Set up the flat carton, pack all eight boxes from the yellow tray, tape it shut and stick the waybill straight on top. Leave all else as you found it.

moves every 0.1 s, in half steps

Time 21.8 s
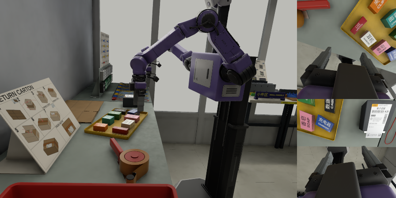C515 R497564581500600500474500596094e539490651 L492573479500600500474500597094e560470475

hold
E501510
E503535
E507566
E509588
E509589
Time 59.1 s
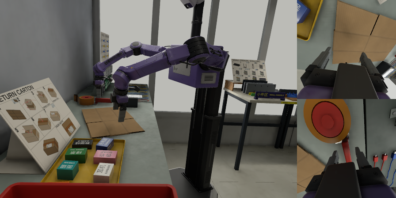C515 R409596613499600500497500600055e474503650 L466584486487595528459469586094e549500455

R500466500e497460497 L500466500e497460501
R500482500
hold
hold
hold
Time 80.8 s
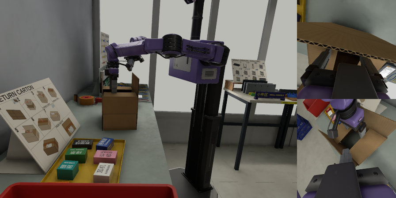C515 R472535546490572432411524539000e484491667 L453562520500600500471500596093e527497482

R618522436499498502500e465466425
R580544409500500500500e446474386
R520546410
R475534434
R448522464
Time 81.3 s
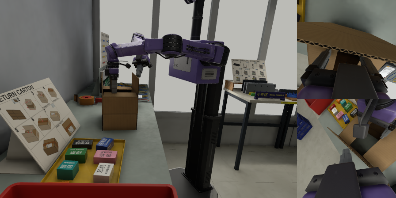C515 R485541530489572432410522538000e476486649 L453562520500600500471500596093e526497482

R447518481
R453520488 L500504500500500500500
R456522487
R456526487
R456530487
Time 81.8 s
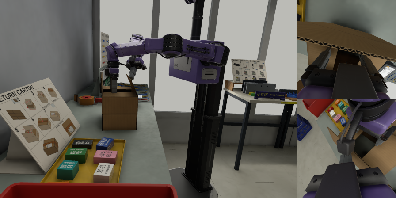C515 R476545527489572431410523538000e474488647 L453562520499600500471500596094e527497482

R456536487e490524487
R454544486
R458552486
R462558487
R467568490
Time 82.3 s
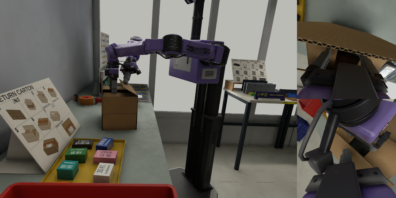C515 R468553525489571431410523538000e472493645 L453563520499600500471500596094e527497482

R478564490
R489544495
R495524498
hold
hold
L501450498500514500500e507484494
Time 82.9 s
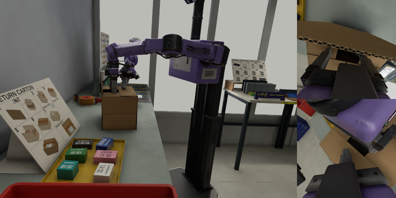C515 R467559524489572431410523538000e471496642 L453563520500600500471500596093e527497482

L502396495500530500500e509462495
L501352492500542500500e514444498
L503356488500546500500e508444506
L500392485500554500500e504464506
L497434477498562499500e502488501
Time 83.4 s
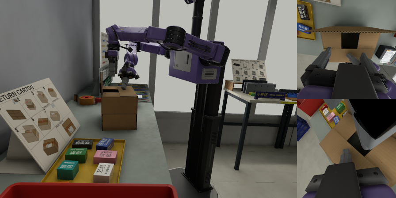C515 R466559524489572431410523538000e471496642 L453540519499600500495500600094e529488481

L494474469499568497500
L494492464499572497500
L492500464500574500500
L493502466500574500500e500524489
L491502465500574500500e500526491
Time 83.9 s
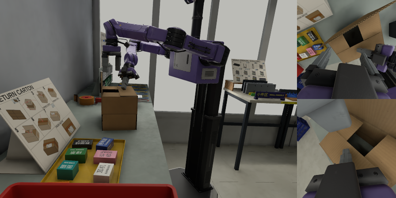C515 R466559524489572431410523538000e471496642 L452534512500600500551500586094e529490480

L493502466500574500500e500526491
L491500465500574500500e501522494
L493500466500572500500e501522494
L491502465500572500500e499518497
L494510469500568500500e501522494
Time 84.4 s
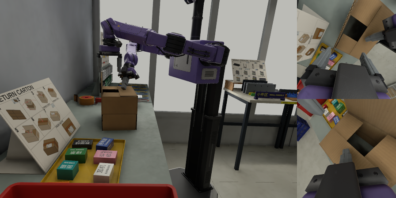C515 R466559524489572431410523538000e471496642 L451534505500600501589500545094e529495478

L499542478500550500500e504534486
L509570489500530500500e509548475
L532570501
L551544509
L561528512
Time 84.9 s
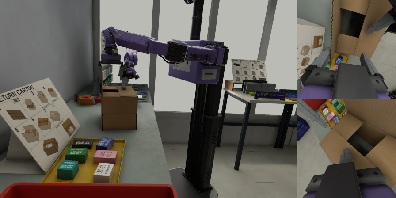C515 R466559524490572431410523538000e471496642 L454544503499600500597500522094e532503472

L558534513
L548548510e526526466
L538560508500500496500e521536477
L524564504
L514564502
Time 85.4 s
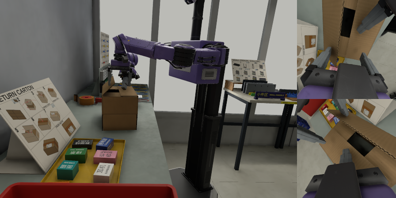C515 R467559524490572431410523538000e471496642 L464551505498600500597502523094e538508464

L502564501
R492504503 L496560498
R486490527 L493544497
R476476555
R471476585e530500585
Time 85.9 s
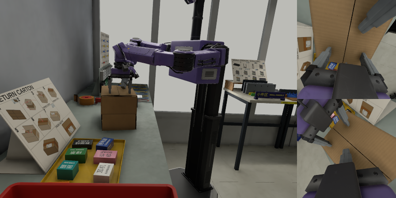C515 R465558528489572432410523538000e473495646 L464561505499600500597501522093e538512464

R470486596e538510598
R475512596e540524592
R479530582e537526575
R485530554
R490518526
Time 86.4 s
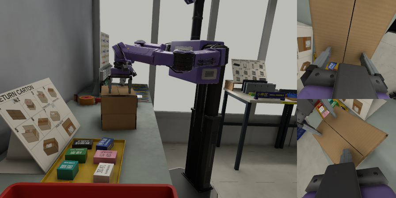C515 R460559547489572431410523538000e480499664 L464561505499600500597501522093e538512464

hold
hold
hold
R483506499 L506510501501484498500e507506494
R469508497 L514510502501470498500e509502491
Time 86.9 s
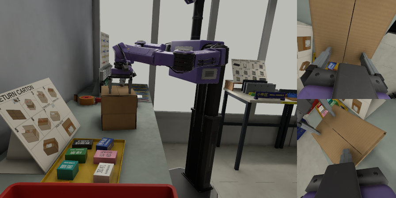C515 R459559547490572431410523538000e481499665 L465561505499600500596501526094e538512464

R458508492 L522510505501458498500e509498489
R455508489 L524512506501456498500e509496489
R456508487 L521512507501454498500
R455508484 L519512511501454498500
R455508482 L518512513502454496500
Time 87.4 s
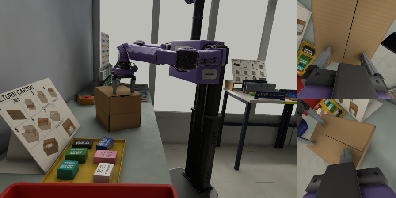C515 R451559545490572431410523538000e479499661 L470561507498600499583502556093e541510462

R456508481 L519512515502456496500
R457508479 L516512518502456496500e503496497
R459508475 L515510520501456498500
R460508471 L513510521501454498500
R463508470 L512510523501454498500
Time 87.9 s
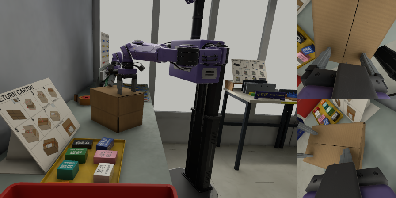C515 R443559541490572432410523538000e475499656 L474561510499600499560501580093e541507461

R465508469e485512465 L509512524503454499500
R466508468 L506512525503456499500
R468508464 L505512524503456499500
R472508465 L502510525501458498500e492496508
R479508473 L501510518501470498500e492500508
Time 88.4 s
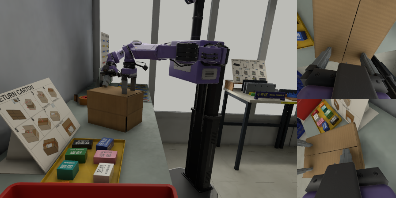C515 R437559535489572432410523538000e473500648 L476562515499600499532501595094e540504462

Le496502505
hold
hold
hold
R489478515504508495510
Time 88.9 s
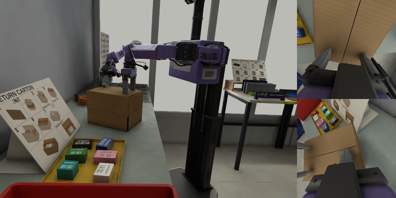C515 R436560534489572432410523538000e472500647 L476562516500600499529501596094e540503462

R479452541511520490527
R459460587524538480500
R454486618532550473519e521458538 L498510499500498500500
R447514638538558469500e519470535
R446526647540560470514e517476530
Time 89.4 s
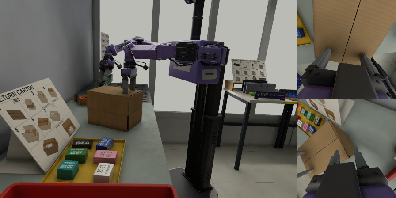C515 R428555555484586451431526568059e475492653 L476562516499600500528500596094e540503462

R446536647540560470500e514480522
R448548646537556471500e509492515
R452566643534552473500
R453578641531548474500
R453592641529544478500
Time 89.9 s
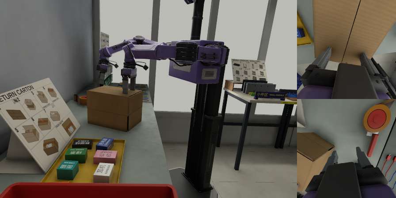C515 R419566583488597478465517592060e477491657 L476562516499600500528500596094e540503462

R454598639528542477500e491528491
R454604637527540479500e489536486
R458598630526538481500e484542477
R470570592518526488500
hold
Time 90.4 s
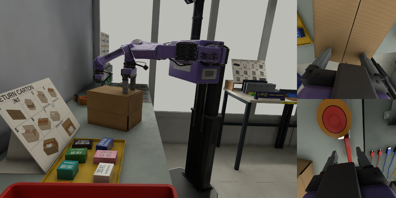C515 R410587612500600499495501600060e475498654 L476561516500600500528500596094e540503462

R495508511503504499500
hold
hold
R497540497500500500497
R497578497500500500495
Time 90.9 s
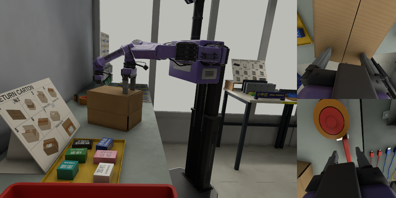C515 R409588613500600500496500600057e474499653 L476561516499600500528500596094e540503462

R497610497
R497608497
R497586497e491550472
R498560499e495538482
R498530499e497522492
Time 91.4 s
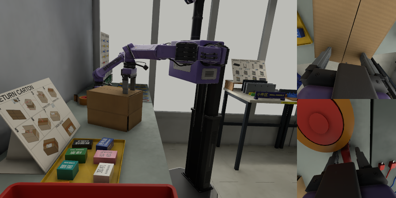C515 R409608612501600500496500600055e472509646 L476561516500600500528500596094e540503462

hold
hold
R499502502500500500482
hold
hold
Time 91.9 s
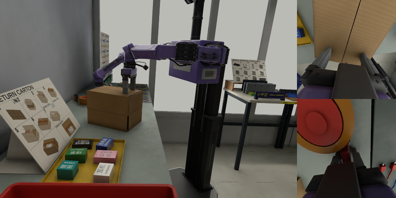C515 R409609613501600500496500600037e472510646 L476561516499600500528500596094e540503462

hold
R498502499500500500481
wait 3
R499502497500500500490
hold
hold
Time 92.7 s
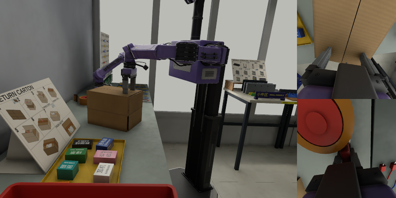C515 R409609612500600500497500600026e472510646 L476561516499600500528500596094e540503462

hold
hold
R497448501 L496512498
R496394500
R495344498e516420547
R497336497e522424545 L498512499
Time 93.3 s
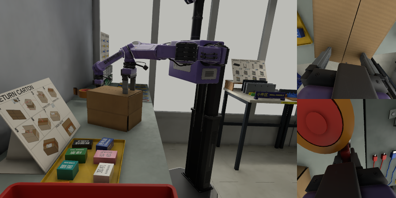C515 R409592613501600500496500600026e473502650 L476562516500600500528500596094e540503462

R496336498e522434538 L498514499
R495336498e522438529
R495338498e522440521
R497344492498502499500e518448513 L498516499
R500380465484516491500
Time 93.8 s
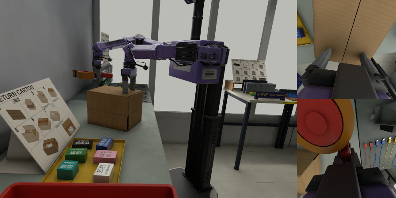C515 R409558612502600499497501600026e478489656 L476562516499600500528500596094e540503462

R506422433467530481500
R508456407454542475500
R510462399450544474500
R508462398449546473500
R507460400449546473500
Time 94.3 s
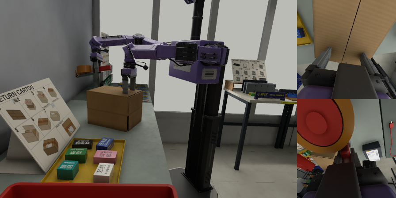C515 R412547593516592464530530591026e476488652 L476562516499600500528500596094e540503462

R504462401449548473500
R504460401449548473500e500520515
R504458401449546473500e504524521
R504458403449546473500
R501458404450546474500
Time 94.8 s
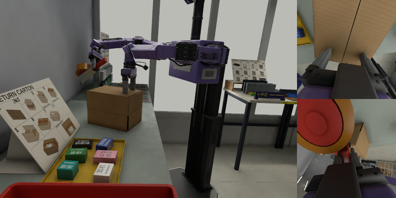C515 R414539572515568428566548559026e476492654 L476562516499600500528500596094e540503462

R500458406450548474500
R500456406449548473500
R499456408449548473500
R499456410449548471500
R496456411449548471500
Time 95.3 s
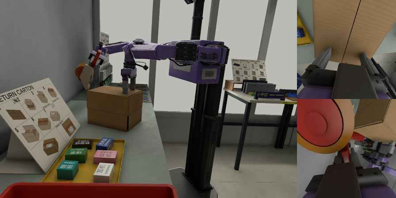C515 R414531552496535406589544513026e477496658 L476562516499600500528500596094e540503462

R498458411449546471500
R497458413450546474500
R496458415451546472500
R496460421453546473500
R497474448468532479500
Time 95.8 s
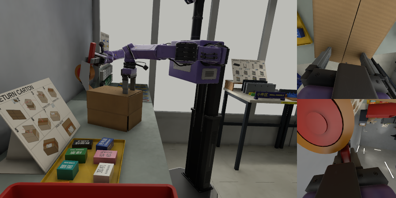C515 R414522533468503405593521469026e476509656 L476562516499600500528500596094e540503462

hold
R496494498495506498500
hold
hold
hold
hold
